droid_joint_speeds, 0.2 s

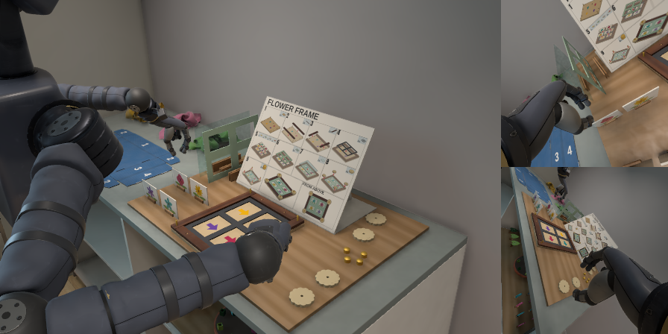R joints 113 136 -117 121 124 -57 -79, 292 -431 206, 37 17 -91, 61 69 38, 48, tips 15 15 125, 23 78 126, 6 78 125, -10 40 66, -21 39 60. L joints 55 59 -68 117 39 -69 60, 525 243 150, 0 0 -100, -100 1 0, 20, tips 15 -29 124, 24 -63 125, 6 -64 125, -10 -40 66, -21 -39 60. Torso joints 753. Base. Camera -170 -944 748, 58 69 -44, 75 -66 -5

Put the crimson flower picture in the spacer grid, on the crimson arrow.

[0.00, 0.00, 0.00, -0.01, 0.00, -0.01, 0.00, 0.50, 0.000, 0.000, 0.000, 0.000, 0.000, 0.000, 0.000, 0.000, 0.000, 0.000, 0.000, 0.000, 0.000, 0.000, 0.000, -0.17, -0.07, -0.26, -0.10, -0.37, 0.23, 0.24, 0.83, 0.000, 0.000, 0.000, 0.000, 0.000, 0.000, 0.000, 0.006, 0.004, 0.000, -0.002, -0.006, 0.000, 0.000, 0.000, -0.001, 0.000, 0.000, 0.00]
